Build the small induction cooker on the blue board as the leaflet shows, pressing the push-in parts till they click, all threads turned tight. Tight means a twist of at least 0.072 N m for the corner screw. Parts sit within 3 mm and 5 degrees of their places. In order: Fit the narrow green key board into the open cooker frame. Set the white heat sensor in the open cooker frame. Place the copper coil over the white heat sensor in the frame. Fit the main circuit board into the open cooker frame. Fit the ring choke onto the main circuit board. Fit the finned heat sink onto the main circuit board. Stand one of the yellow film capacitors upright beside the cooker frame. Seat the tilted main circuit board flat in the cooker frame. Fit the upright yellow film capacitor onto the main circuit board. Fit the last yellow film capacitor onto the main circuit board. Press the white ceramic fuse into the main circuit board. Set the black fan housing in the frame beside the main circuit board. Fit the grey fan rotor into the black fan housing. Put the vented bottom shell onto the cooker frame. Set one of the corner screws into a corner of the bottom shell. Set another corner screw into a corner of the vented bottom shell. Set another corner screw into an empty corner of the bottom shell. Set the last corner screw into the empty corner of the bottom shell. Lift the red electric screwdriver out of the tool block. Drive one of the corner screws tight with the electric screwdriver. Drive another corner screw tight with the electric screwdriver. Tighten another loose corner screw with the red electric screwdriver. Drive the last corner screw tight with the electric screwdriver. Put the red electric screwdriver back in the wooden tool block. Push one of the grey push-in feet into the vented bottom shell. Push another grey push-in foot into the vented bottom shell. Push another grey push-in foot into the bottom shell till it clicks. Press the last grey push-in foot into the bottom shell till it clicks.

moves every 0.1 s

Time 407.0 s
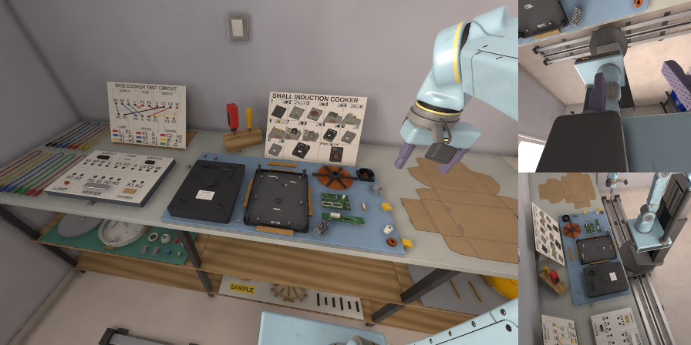C542 R573568328500600501599500484072e549521250

hold
R496496507
R491491519500500500467
R483492535
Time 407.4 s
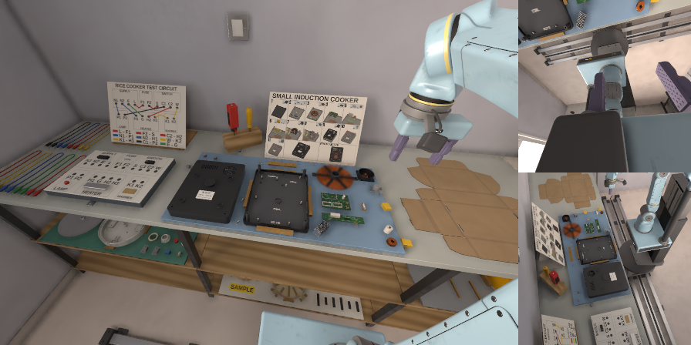C542 R570566334500600501599500484060e550521253

R477497548
R476511550
R480530540
R487546525
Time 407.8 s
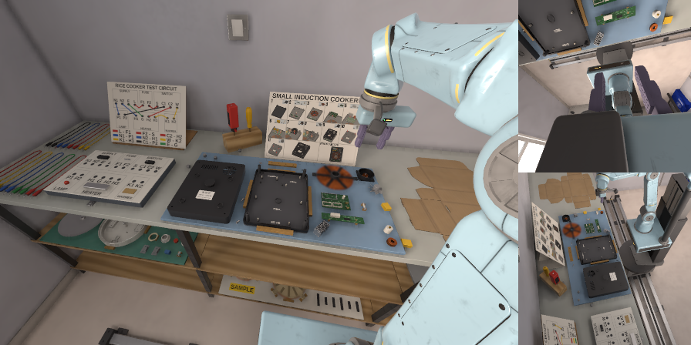C542 R561574353500600500599500484039e554523270

R495557510
R500563501
R501565499
R501565499
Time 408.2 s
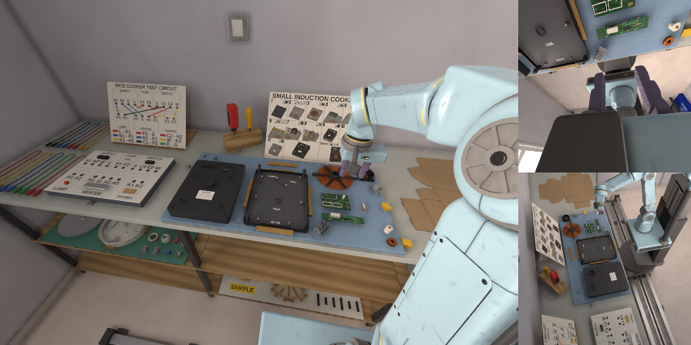C542 R560601354500600500599500484039e555524276

R501563498
R501563498
R500562499500500499500
R500554500
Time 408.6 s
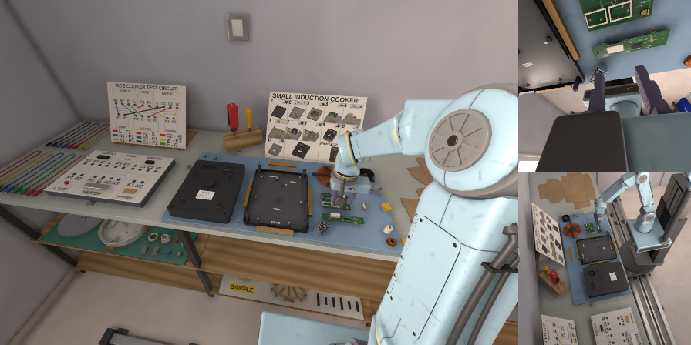C542 R560629354500600500599500484039e557528287

R500542499
R501526499
R501511500
hold
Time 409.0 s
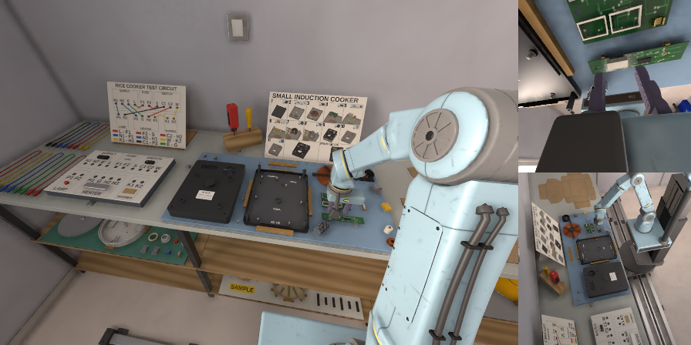C542 R560639354500600500599500484039e559531295

hold
R500501500
R501507500
R502514500
R502515500
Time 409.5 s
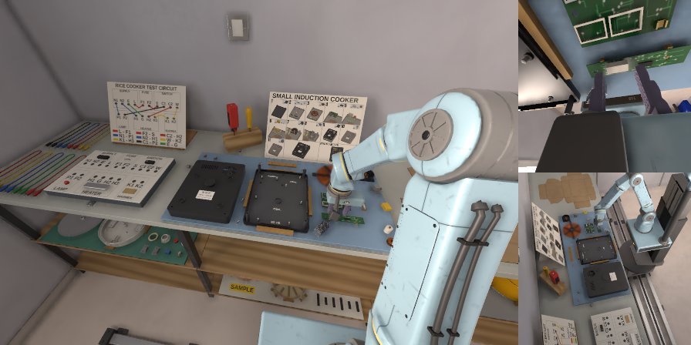C542 R561642354501600500599500484039e559532297

R501512500500500500482
R501507500
R502502500
hold
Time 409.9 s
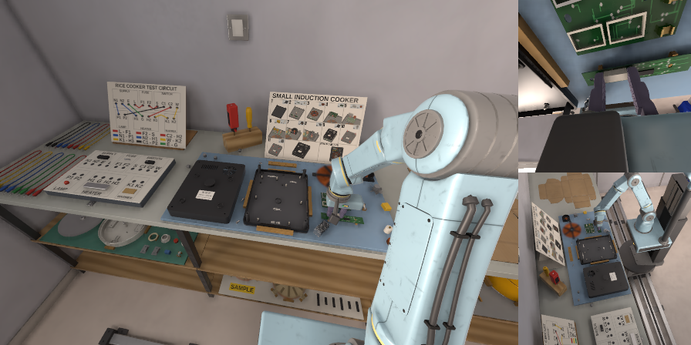C542 R561645354500600500599500484029e560534299

R501500500
hold
R500500500500500500490
hold
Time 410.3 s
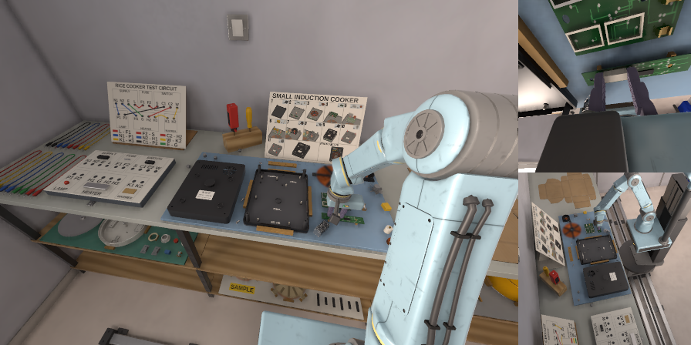C542 R562645354500600500599500484029e560534299

hold
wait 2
R500496500
R500490500
R500478500
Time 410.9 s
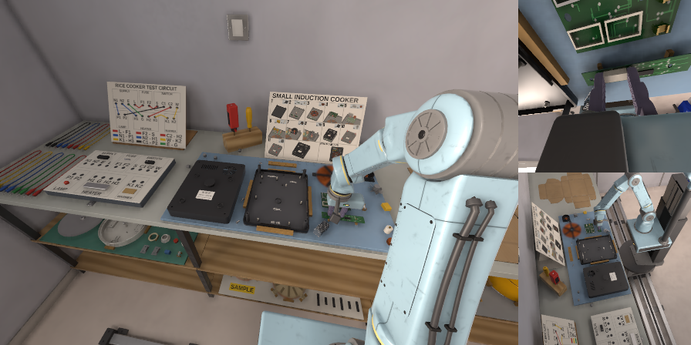C542 R562643354500600500599500484029e560533298

R496469500
R480469498
R462476497
R451487497500500500500
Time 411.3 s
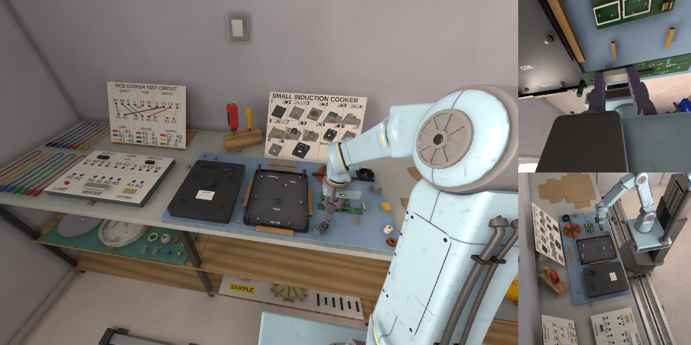C542 R553630353501600501599499484029e555529289

R446496497
R444500497
R444500496501500500500
R444500496
